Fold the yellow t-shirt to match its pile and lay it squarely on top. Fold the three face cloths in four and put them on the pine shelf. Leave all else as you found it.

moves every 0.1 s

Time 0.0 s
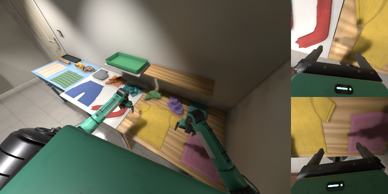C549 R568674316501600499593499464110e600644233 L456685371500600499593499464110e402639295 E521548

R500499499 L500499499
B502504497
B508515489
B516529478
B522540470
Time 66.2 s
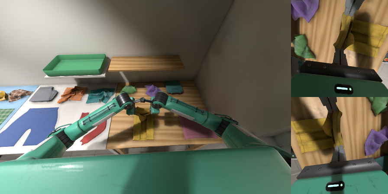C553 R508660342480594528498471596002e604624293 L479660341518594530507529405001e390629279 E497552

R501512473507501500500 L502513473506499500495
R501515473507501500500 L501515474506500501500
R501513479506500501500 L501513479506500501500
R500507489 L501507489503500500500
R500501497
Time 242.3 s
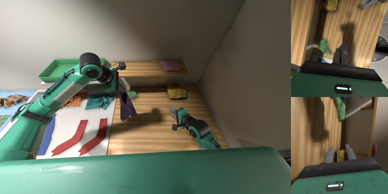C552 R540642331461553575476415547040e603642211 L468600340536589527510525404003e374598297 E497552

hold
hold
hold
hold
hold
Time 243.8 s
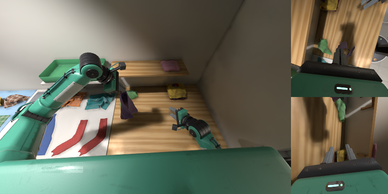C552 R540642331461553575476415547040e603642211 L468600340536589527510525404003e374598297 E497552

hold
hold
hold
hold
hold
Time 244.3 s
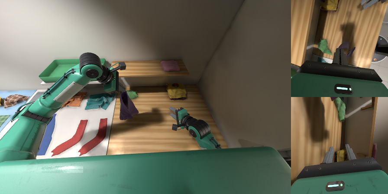C552 R540642331461553575476415547040e603642211 L468600340536589527510525404003e374598297 E497552

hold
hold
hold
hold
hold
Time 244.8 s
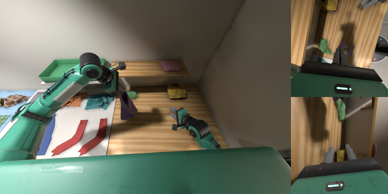C552 R540642331461553575476415547040e603642211 L468600340536589527510525404003e374598297 E497552

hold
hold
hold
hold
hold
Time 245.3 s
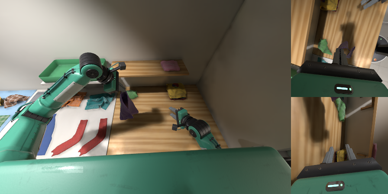C552 R540642331461553575476415547040e603642211 L468600340536589527510525404003e374598297 E497552

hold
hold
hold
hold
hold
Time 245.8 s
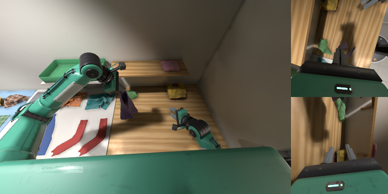C552 R540642331461553575476415547040e603642211 L468600340536589527510525404003e374598297 E497552

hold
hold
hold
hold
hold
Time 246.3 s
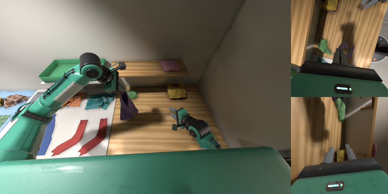C552 R540642331461553575476415547040e603642211 L468600340536589527510525404003e374598297 E497552

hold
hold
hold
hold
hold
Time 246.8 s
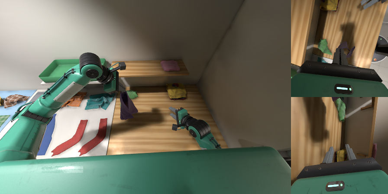C552 R540642331461553575476415547040e603642211 L468600340536589527510525404003e374598297 E497552

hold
R500499498497500502500
R500499497494500504500
R499499496490500507500
R497499496487500509497
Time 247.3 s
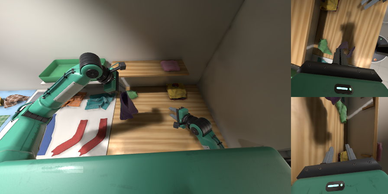C552 R540642330458557571481418554040e604642214 L468600340536589527510525404003e374598297 E497552

R496499496486500510500
R495499496486500510500e501504518
R493499496486500510500e498505517
R492499496485500511500e496505518
R491499496485500510500
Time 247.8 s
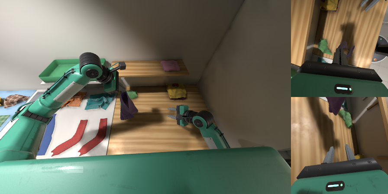C552 R537642328446565553497436576037e604643222 L468600340536589527510525404003e374598297 E497552

R490499496486500510497
R488499497486500510497
R487499497486500510500
R486499497486500510500
R486499497486500510500e487506514
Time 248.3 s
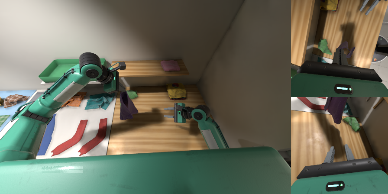C552 R530641327433565536507458591034e601646230 L468600339536589527510525404003e374598297 E497552

R484498497486499510500e485507514
R483499497486500510500
R483499497486500510500
R482499497486500510497
R481499497486500510497
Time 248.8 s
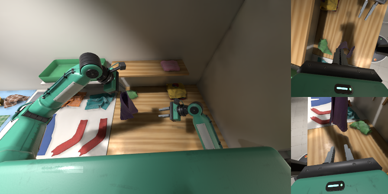C552 R520641326422559519513485598031e593649236 L468600339536589527510525404003e374598297 E497552

R481499497486500510500
R480499498486500510500
R479499498486500510500e478506508
R478499497486500510500e477506507
R478499497486500510500e478505505
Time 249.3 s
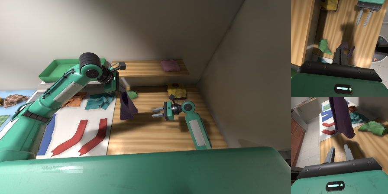C552 R509641325411546505513515598031e583652240 L469600339536589527510525404003e374598296 E497552

R478499498486500510500e478504505
R477500498487500509497
R473502498491500506500
R469504498
R465506498499500501500
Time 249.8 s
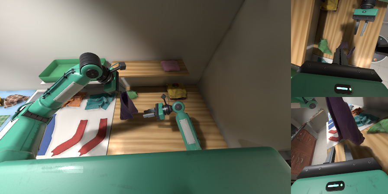C552 R494643324407536498511532594028e572654242 L469600339536589527510525404003e374598296 E497552

R466508498e477502501
R472507499e479502501
R480505499
R490502499
R498500499
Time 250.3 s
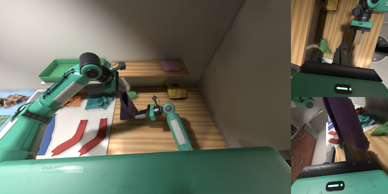C552 R483646324407536498510532594028e564655242 L469600339536589527510525404003e374598296 E497552

hold
hold
hold
hold
hold
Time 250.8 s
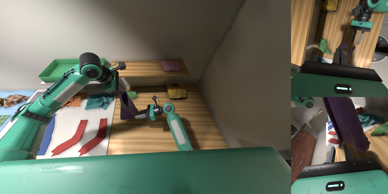C552 R483646324407536498511532594028e564655242 L469600339536589527510525404003e374598297 E497552

R502499499
hold
hold
hold
hold
hold
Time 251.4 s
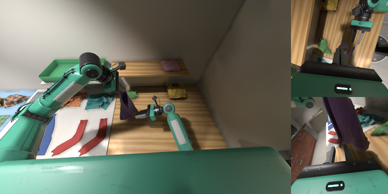C552 R483646324407536498511532594028e564655242 L469600339536589527510525404003e374598297 E497552

hold
hold
hold
hold
hold
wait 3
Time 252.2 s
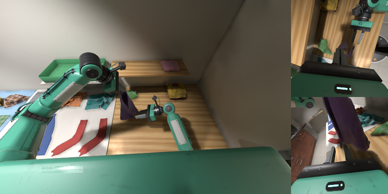C552 R483646324407536498511532594028e564655242 L469600339536589527510525404003e374598297 E497552

R497501499
R493503499
R488504499
R484505499500500500497
R484506499
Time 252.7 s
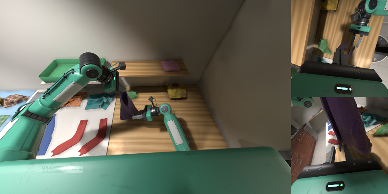C552 R477648324407536498510532594025e561655242 L469600339536589527510525404003e374598297 E497552

R486505499
R489503498
R493502499
R497501499501501500500
hold
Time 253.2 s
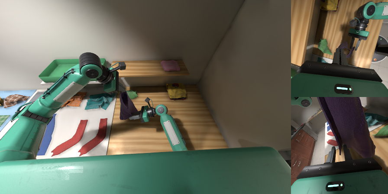C552 R472650324407536499511531594025e558655242 L469600339536589527510525404003e374598296 E497552

R501499499500500500500
R501499499
R501499499500500500491
hold
hold
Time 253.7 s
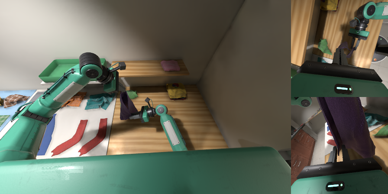C552 R472650324407536499511532594016e558655242 L469600339536589527510525404003e374598296 E497552

hold
R500499499500500500493
hold
R501499499500500500496
hold
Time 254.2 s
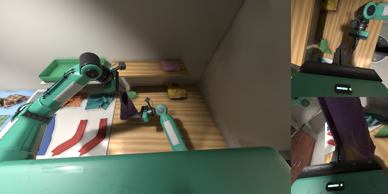C552 R472650324407536499511532594003e558655242 L469600339536589527510525404003e374598296 E497552

R501499499500500500497
hold
hold
hold
hold
hold
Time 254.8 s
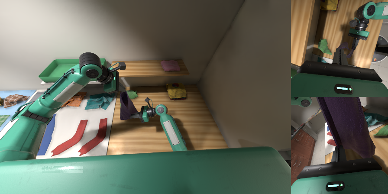C552 R472650324407536499511532594003e558655242 L469600339536589527510525404003e374598297 E497552

R505496497499502498500 L503499500498497500500
R509492495496505496500 L505499503496493500500
R514488492494508493500e500500491 L509499505494489499500
R518486490492510491500e500500490 L512500506493485499500
R519485490491511490500e501500493 L512501507492484499500
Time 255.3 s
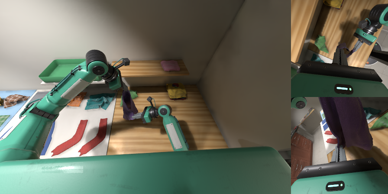C552 R478646321411545505524538589003e559655238 L472600342533591525526517405002e379598301 E497552

R519485490491511489500e500500498 L513502508492484498500e514495513
R519486490491511489500 L514503509492483498500e510489514
R518486491491511490500 L514503509491483498500e512491513
R517486491491511490500 L515503508491484498500e513491513
R518487491491511489500 L515503508492484498500e511489512
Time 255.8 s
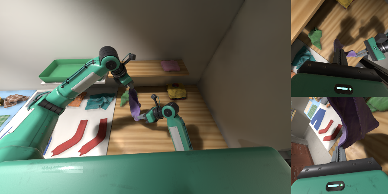C552 R488638316425565514552544573003e558655238 L479603347528594519556500417002e386594308 E497552

R517488492491511489500 L515504508492483498500e514494511
R517487493490510490500e503499521 L516504509492483498500
R517488493491510490500e512499528 L517505509493483499500
R518489494491511489500e515498530 L518506509493483500500e518495512
R517489493491511489500e513496531 L519507509493483501500e515488513
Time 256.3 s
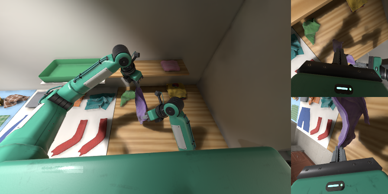C553 R497631313443580515574543552003e561654248 L488606353524596513579488440002e395592314 E497552

R516489493491510490500e514494534 L518507509494483501500e518491512
R515490494491510490500e536487547 L518510509494483501500e523500510
R516490494491510490500e556476561 L520511509493483501500e526503508
R518491495490511490500e559467564 L522513510493483501500
R517492494490511490500e551461560 L523514510494482501500
